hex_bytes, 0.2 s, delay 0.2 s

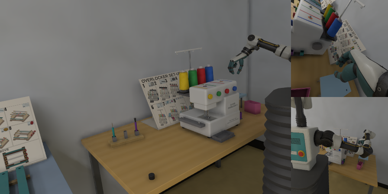R 608 270 1514, -12 99 -1, -99 -12 5, 20, tips 15 29 124, 24 64 125, 7 64 125, -10 41 66, -21 40 59. Base. Camera 1277, -3 25 97, 99 10 0

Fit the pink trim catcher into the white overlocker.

8B665E99E7DA82E6DFCB1800800800800800800800800800800800800800800800800800800
